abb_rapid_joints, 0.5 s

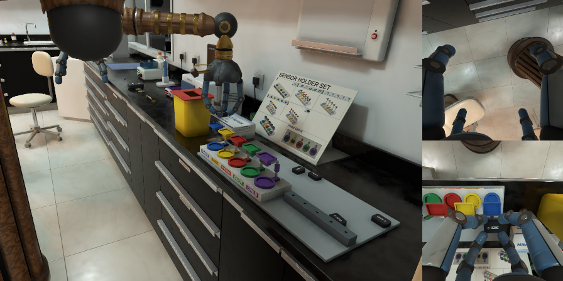R joints -51 90 91 116 93 88 104, 622 -275 184, 4 0 -100, 98 19 4, 38, tips 0 -28 179, 29 0 179, 0 30 179, -29 0 178. L joints 66 105 -87 132 -77 83 -25, 508 267 263, 0 0 -100, 0 -100 0, 195, tips 0 110 179, 110 0 179, 0 -110 179, -110 0 179. Torso joints 379. Base. Camera -336 -696 506, 83 40 -39, 45 -89 4
T_ROB_R: MoveAbsJ [-50.9,89.6,90.8,116.2,93.1,88.4,103.6], vmax, fine, tool0;
T_ROB_R: g_MoveTo 37.8;
T_ROB_R: Set_thumb [0.0,-27.8,178.8];
T_ROB_R: Set_index [29.0,-0.2,179.4];
T_ROB_R: Set_middle [-0.3,29.6,179.2];
T_ROB_R: Set_ring [-29.2,-0.3,178.3];
T_ROB_L: MoveAbsJ [66.1,104.8,-86.9,131.7,-77.0,82.5,-24.9], vmax, fine, tool0;
T_ROB_L: g_MoveTo 195.4;
T_ROB_L: Set_thumb [0.0,109.8,178.8];
T_ROB_L: Set_index [109.8,0.0,178.8];
T_ROB_L: Set_middle [0.0,-109.8,178.8];
T_ROB_L: Set_ring [-109.8,0.0,178.8];
Set_torso [379.1];
Set_base [0.0,0.0,0.0];

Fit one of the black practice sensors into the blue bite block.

T_ROB_R: MoveAbsJ [-53.8,88.4,92.5,119.6,95.2,86.9,104.4], vmax, fine, tool0;
T_ROB_R: g_MoveTo 22.5;
T_ROB_R: Set_thumb [0.0,-19.9,175.5];
T_ROB_R: Set_index [16.8,2.5,174.2];
T_ROB_R: Set_middle [1.7,17.5,174.1];
T_ROB_R: Set_ring [-20.0,-1.8,174.3];
Set_base [0.0,0.1,0.0];
